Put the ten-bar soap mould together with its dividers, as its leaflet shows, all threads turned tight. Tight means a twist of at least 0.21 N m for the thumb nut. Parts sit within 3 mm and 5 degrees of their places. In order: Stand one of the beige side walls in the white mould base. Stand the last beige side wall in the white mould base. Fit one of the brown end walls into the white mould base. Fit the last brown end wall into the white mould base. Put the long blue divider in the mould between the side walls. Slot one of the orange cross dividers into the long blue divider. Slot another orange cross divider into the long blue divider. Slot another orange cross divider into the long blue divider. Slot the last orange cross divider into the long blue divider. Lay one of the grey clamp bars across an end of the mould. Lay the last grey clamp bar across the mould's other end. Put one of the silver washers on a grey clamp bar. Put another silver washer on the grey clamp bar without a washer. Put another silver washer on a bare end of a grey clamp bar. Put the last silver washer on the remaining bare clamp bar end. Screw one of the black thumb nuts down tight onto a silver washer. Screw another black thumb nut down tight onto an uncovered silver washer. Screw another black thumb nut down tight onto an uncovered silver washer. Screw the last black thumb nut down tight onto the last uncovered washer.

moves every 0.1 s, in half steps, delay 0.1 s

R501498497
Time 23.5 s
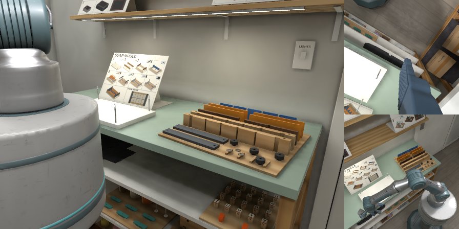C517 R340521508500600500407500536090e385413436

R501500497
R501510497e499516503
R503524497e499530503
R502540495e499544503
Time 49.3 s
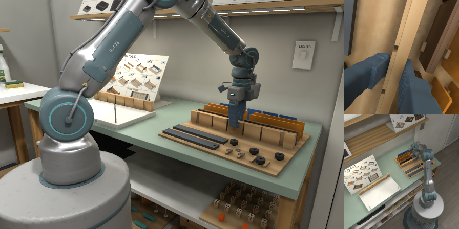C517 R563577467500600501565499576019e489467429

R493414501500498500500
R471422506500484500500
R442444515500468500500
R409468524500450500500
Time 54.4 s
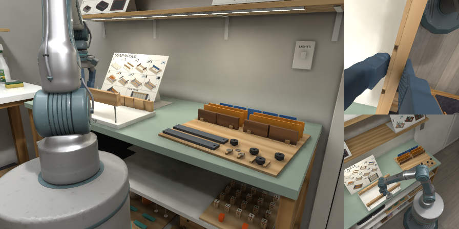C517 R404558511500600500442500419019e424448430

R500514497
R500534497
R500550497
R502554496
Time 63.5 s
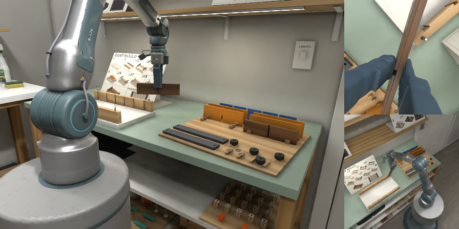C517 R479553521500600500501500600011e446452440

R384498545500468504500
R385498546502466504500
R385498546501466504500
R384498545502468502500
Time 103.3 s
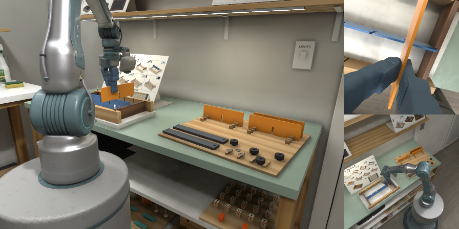C517 R436556513499600500580500440003e432447429

hold
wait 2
R503498498
hold
R503498498
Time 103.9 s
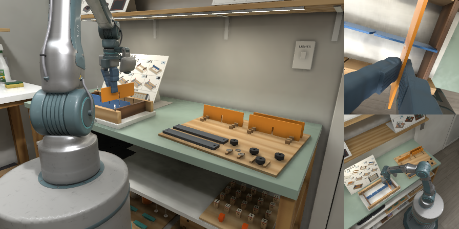C517 R436556513500600500580500440003e432447429

hold
hold
R500500497500496497500
R500502497
R499502496500496500500
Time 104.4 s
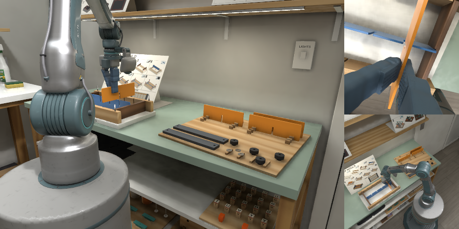C517 R436557513501600500581499441003e432447429

R500500497
R500504497
R500510497
R500516497
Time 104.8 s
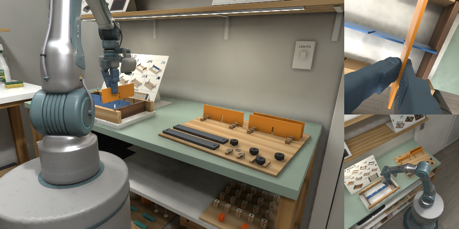C517 R436558513500600500581500442003e432448430

R500520497
R500526497
R500534497
R500544497
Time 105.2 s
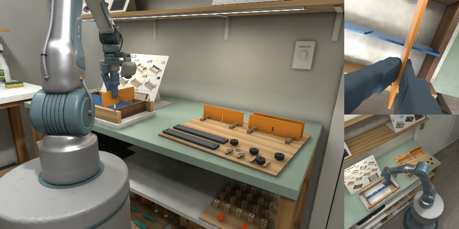C517 R436563513500600500581500442003e432449433

R500550497
R500542497
R500526497
R500510497
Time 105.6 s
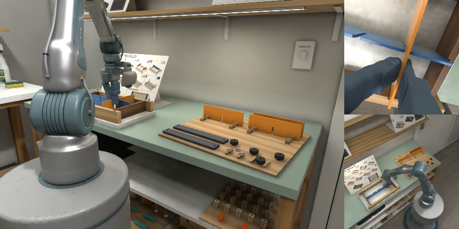C517 R436573513500600500581500442003e433450438

hold
hold
R500498497500500500512
hold
hold
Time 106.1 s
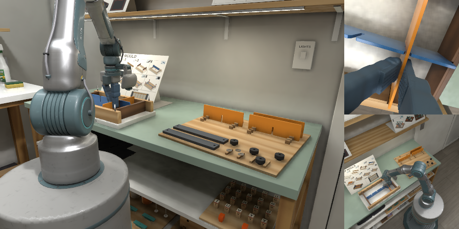C517 R436573513500600500581500442003e433450438

hold
R500496497
R505484497
R508468494
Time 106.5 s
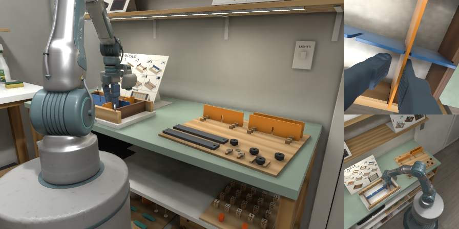C517 R436573513500600500581500442018e433450437

R505450494
R507440495500502500500
R527442496500512500500
R555452495500524500500
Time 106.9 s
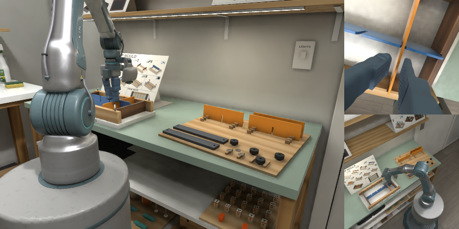C517 R438563512500600500581500441018e433448431

R587472492500536500500
R606488489500546500497
R618500489499550499500
R620500487498550499500
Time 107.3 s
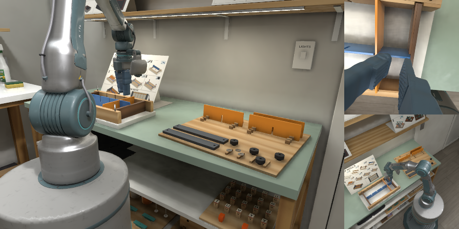C517 R456559511499600500562501422018e439448430

R620500488500550497500
R619498487499552497500
R619500488499552497500
R619500489501552498500
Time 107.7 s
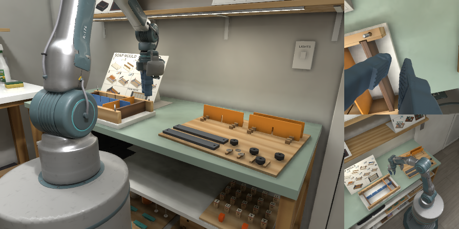C517 R477559509499600500535500406016e445449432

R619500488501552498500
R619500490500552498500
R619500489500550498500
R620500490500550496500
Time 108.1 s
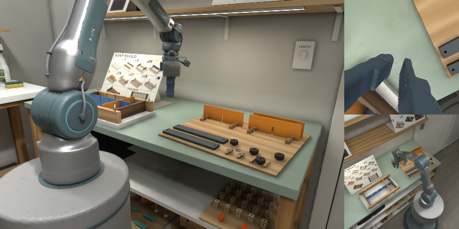C517 R502559507498600500499500400015e455453436

R619500488500552496497
R618500489500552498500
R618500488499552498500
R615502491499550498500
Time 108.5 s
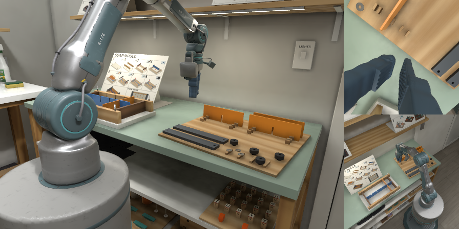C517 R529559505499600500459500409012e471461441

R599510492501542497500
R576520493501534497500
R541526495500520497500
R513526500
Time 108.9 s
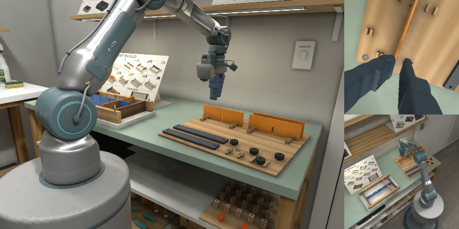C517 R547562503499600500437500423012e480467443

R497516500
hold
hold
hold
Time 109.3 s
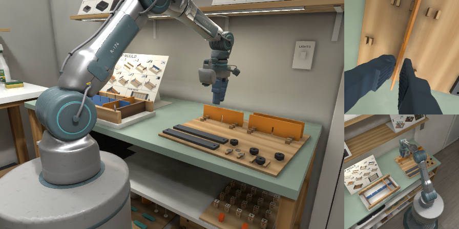C517 R549566503500600500434500425012e482469444

hold
hold
hold
R494496500
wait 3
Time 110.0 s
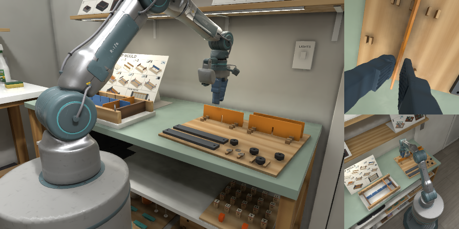C517 R549565503500600500434500425012e481468444

R499514498
R499530498
R499540498
R496538498
R496532498
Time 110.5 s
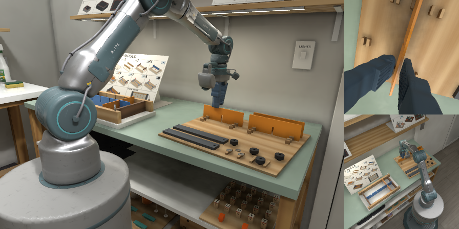C517 R549572504500600500434500425012e483470446

R496522498500500500488
R499508498
hold
hold
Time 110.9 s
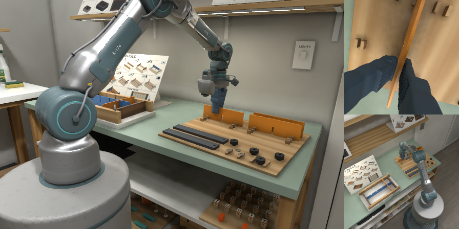C517 R549576504500600500434500425004e484471446

R496494498
R496476498
R496454498
R497428497
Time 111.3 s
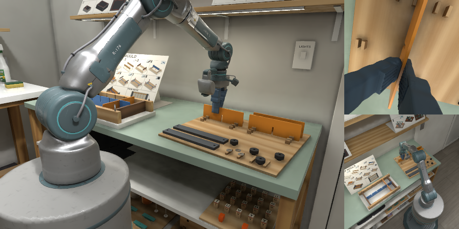C517 R549574504500600501434500425003e483470445

R493416498500498500500
R473424502500490500500
R446444507500480500500
R413466515500468500500
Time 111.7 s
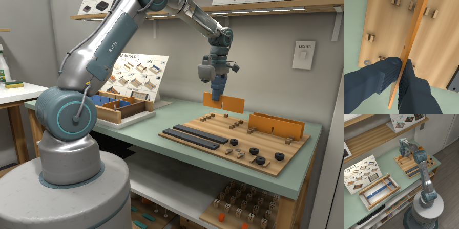C517 R547560504500600501436500423003e479466443

R392476517500460500500
R380482518500456500500
R378480516500456500500
R378482517499456503500
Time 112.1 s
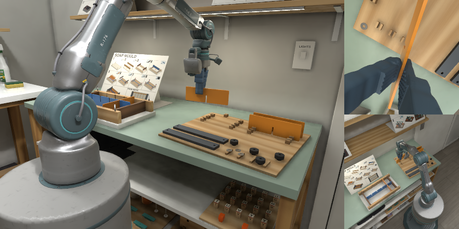C517 R524555507500600501462501408003e463457439

R378482517499454503500
R378482518501454502500
R377482518500454502500
R375488518500456502500
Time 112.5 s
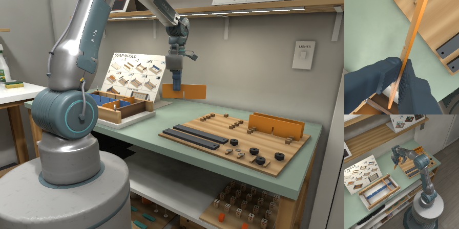C517 R500552511500600500493500400003e451452435

R376494518500456502500
R377496518500454502500
R379496517500454502500
R377496519500454502500
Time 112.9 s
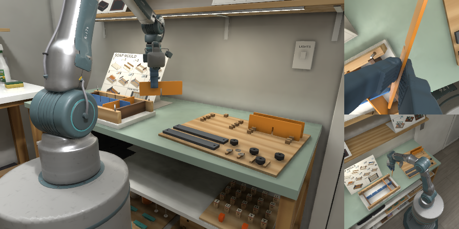C517 R478551514500600500521500402003e444450433

R378496517501454502500
R377498518502454501500
R379498519502456501500
R379498519499456502500
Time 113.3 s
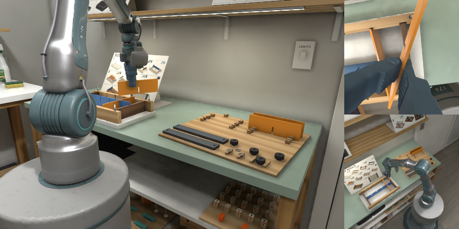C517 R450551518501600500555500416003e435448432

R382500517499456502500
R393508515500460503500
R412514512501466501500
R449522508501480501500
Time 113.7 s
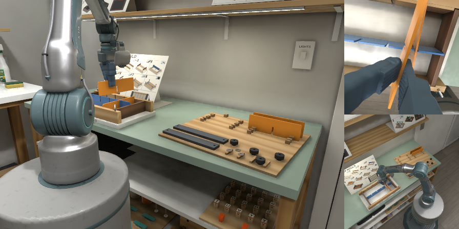C517 R427552522501600500577499436003e429449435

R480524503
R500518500
hold
hold
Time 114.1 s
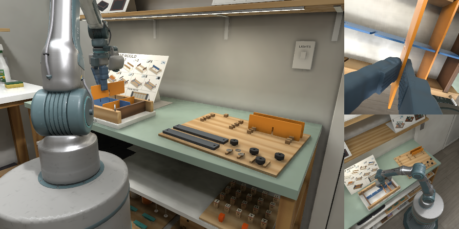C517 R423556523500600500580500441003e428450437

R500496497
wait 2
R502498496
R505498496
hold
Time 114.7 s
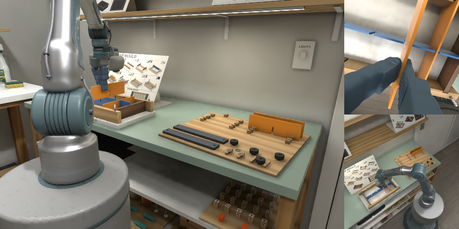C517 R423556523500600500580500440003e428450437

hold
hold
R500500497500498500500
R502502496500496500500
hold
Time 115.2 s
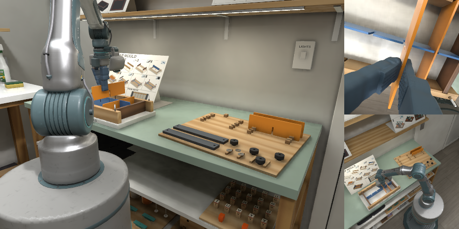C517 R423557522500600500581500441003e428450437

R500500497500498500500
R500502497
R500508497
R500514497
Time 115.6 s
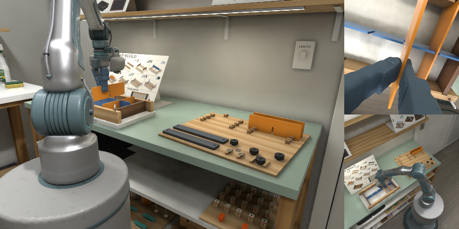C517 R423558522500600500582500442003e428450438

R500520497
R500526497
R500534497
R502544496
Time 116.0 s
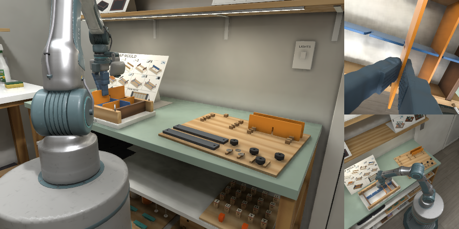C517 R423563522500600500582500442003e428451440

R502550496
R502542499
R500526497
R502510496
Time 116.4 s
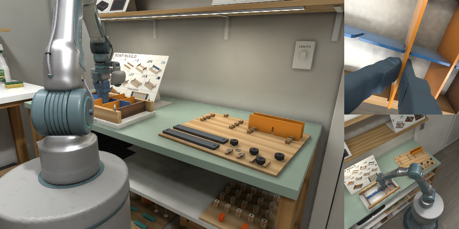C517 R423573522500600500582499442003e428454445

hold
hold
R500498497500500500512
hold
hold
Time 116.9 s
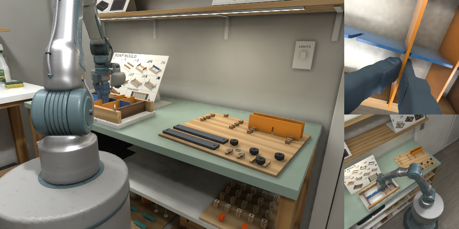C517 R423573522500600500581500442007e428454445

hold
R503494498
R507484495
R508470494
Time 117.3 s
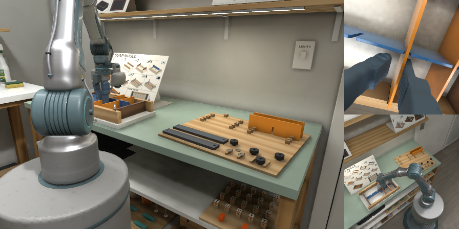C517 R423573522500600500582500442018e428454445

R505452494500500500500
R508440494
R527442490500508500500
R556452482500516500500
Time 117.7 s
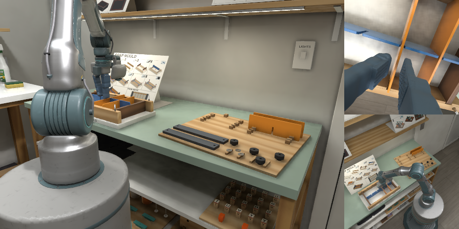C517 R425563521500600500581500442018e429451440

R587472476500524500500
R608488468500530500500
R619498466499532498500
R619498465499532499500
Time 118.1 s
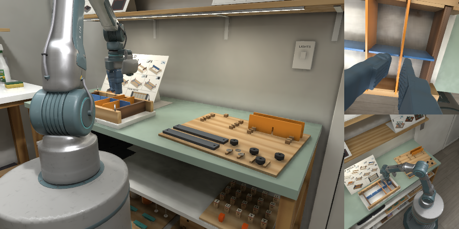C517 R446559516500600500568500426018e435449433

R619500465499532499500
R617500464500534500497
R617500464498534499500
R619498466499534497500
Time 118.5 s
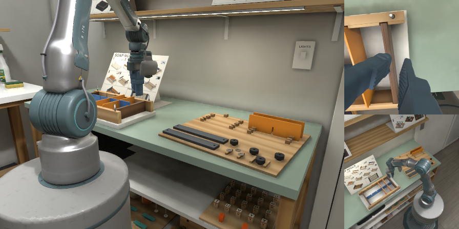C517 R470559509499600500548500412015e442449431

R620498465499532497500
R618500466499532497500
R618500466499532497500
R619500467499534497500
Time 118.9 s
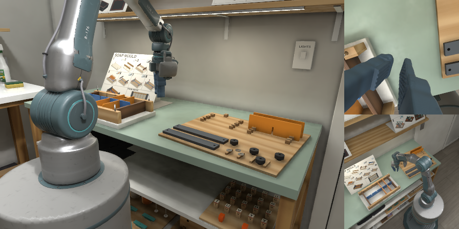C517 R494559503499600500527500404015e450450431

R619498467501534498500
R618498466500534498500
R619500466500532498500
R618500467498532498500
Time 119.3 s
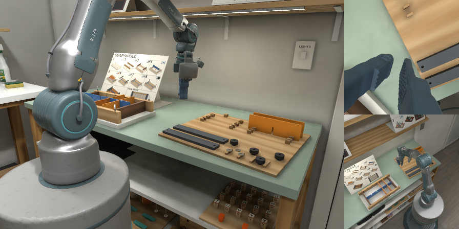C517 R519559496499600500504500400015e461453433

R617500468498534498500
R617498468500534496497
R618498466500532496500
R616498467500532498500
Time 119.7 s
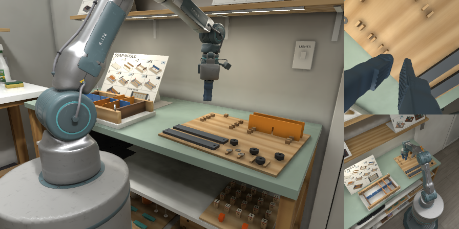C517 R543559489499600500480500402014e474459434

R616500468500532498500
R618500467499534498500
R617498466499534498500
R616500467499534498500
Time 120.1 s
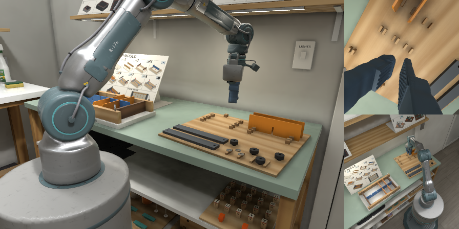C517 R567559483499600500458499409012e489470435

R615500468501532497500
R613500469501532497500
R599508470501528497500
R579520477500522497500
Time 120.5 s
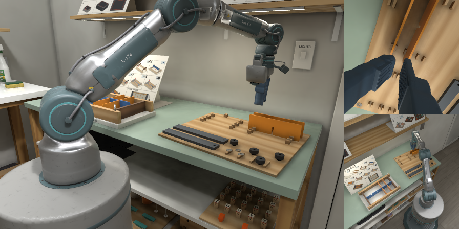C517 R590560476499600500439500421012e505486435

R543528487500512497500
R515526496
R497514500
R496504501499500498500
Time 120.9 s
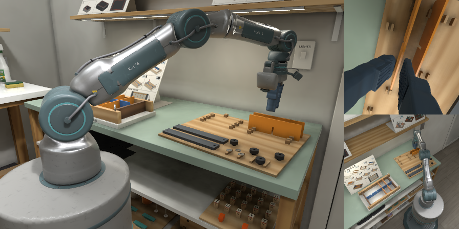C517 R596565475499600501435500424012e510492435

R497498500
hold
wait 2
R494496500
R492496499
